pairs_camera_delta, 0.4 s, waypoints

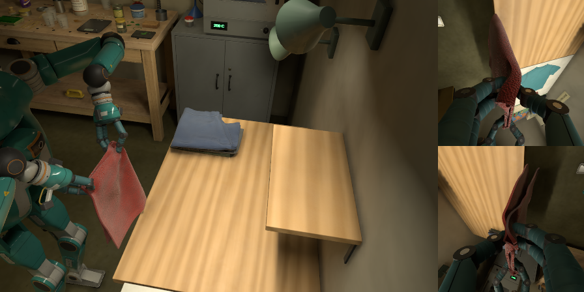R -367 116 907, 41 33 85, -91 16 38, 2, tips 0 -9 143, 12 9 146, -12 11 146. L -328 11 1029, 22 96 14, 91 -16 -38, 4, tips 0 10 144, 12 -12 147, -12 -10 146. Base. Camera 1783, 3 -75 -66

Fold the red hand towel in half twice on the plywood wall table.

R: position x=-6 y=+15 z=+13 rotation rx=-0.3 ry=+1.1 rz=-1.2 grip=-2 thumb thumb_x=+0 thumb_y=+24 thumb_z=-14 index index_x=+0 index_y=-20 index_z=-10 middle middle_x=+0 middle_y=-20 middle_z=-10 | L: position x=-6 y=+15 z=+13 rotation rx=+0.6 ry=-0.8 rz=+0.8 grip=-4 thumb thumb_x=+0 thumb_y=-9 thumb_z=-5 index index_x=+0 index_y=+11 index_z=-5 middle middle_x=+0 middle_y=+8 middle_z=-4 | base forward=+0 left=+0 turn_left=+0.0
